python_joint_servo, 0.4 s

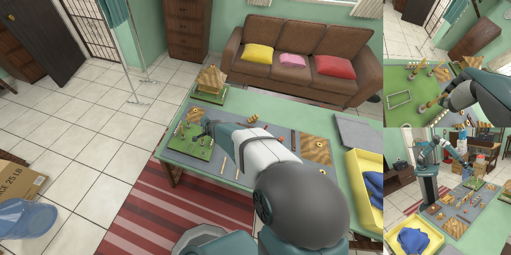R joints -80 37 98 3 -1, 160 629 162, 2 6 -100, 17 98 7, 0, tips 16 35 124, 17 54 126, 6 45 62. Torso joints 655. Base. Head 72 54. Camera -37 242 803, 18 55 -81, 95 -32 0
arm.servo_j([-1.391, 0.654, 1.717, 0.058, -0.015])
arm.gripper.move(0.000)
arm.move_thumb(0.016, 0.035, 0.124)
arm.move_index(0.017, 0.054, 0.126)
arm.move_middle(0.006, 0.045, 0.062)
torso.move(0.655)
base.move(0.000, 0.000, 0.000)
head.move(1.248, 0.949)

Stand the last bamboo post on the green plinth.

arm.servo_j([-1.391, 0.680, 1.719, 0.029, -0.015])
arm.move_thumb(0.018, 0.046, 0.121)
arm.move_index(0.018, 0.044, 0.122)
